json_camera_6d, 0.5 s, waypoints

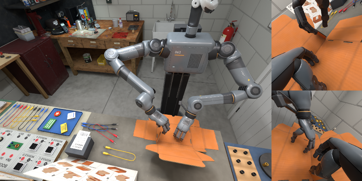R 164 225 805, 17 77 62, 78 28 -56, 24, tips 16 27 123, 25 67 125, 6 68 124, -15 70 121. L 287 276 860, 1 73 68, 61 -54 58, 64, tips 16 -5 123, 27 -86 125, 6 -86 125, -16 -86 121. Base. Camera 831, -4 -71 -70
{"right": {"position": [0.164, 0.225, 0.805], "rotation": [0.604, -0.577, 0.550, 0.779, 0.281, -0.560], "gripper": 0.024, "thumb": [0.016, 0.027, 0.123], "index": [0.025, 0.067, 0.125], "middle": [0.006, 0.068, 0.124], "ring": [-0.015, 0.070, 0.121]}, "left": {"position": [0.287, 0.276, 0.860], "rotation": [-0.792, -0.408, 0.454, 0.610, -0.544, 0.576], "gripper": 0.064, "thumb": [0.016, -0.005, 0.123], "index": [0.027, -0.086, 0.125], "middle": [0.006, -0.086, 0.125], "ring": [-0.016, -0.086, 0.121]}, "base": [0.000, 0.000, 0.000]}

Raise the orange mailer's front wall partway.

{"right": {"position": [0.160, 0.205, 0.791], "rotation": [0.602, -0.582, 0.546, 0.780, 0.283, -0.558], "gripper": 0.031, "thumb": [0.016, 0.023, 0.123], "index": [0.025, 0.071, 0.125], "middle": [0.006, 0.071, 0.124], "ring": [-0.014, 0.071, 0.121]}, "left": {"position": [0.288, 0.287, 0.867], "rotation": [-0.796, -0.402, 0.452, 0.605, -0.529, 0.595], "gripper": 0.049, "thumb": [0.019, -0.021, 0.124], "index": [0.027, -0.085, 0.124], "middle": [0.006, -0.086, 0.124], "ring": [-0.016, -0.086, 0.121]}, "base": [0.000, 0.000, 0.000]}
